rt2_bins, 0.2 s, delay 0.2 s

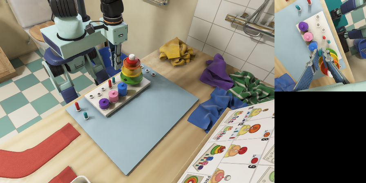R 388 -1 187, -1 1 -100, -99 16 1, 12. Base. Camera 839 -351 634, -46 50 -74, 70 71 4

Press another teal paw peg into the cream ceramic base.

0 116 115 97 128 128 128 255 128 128 128
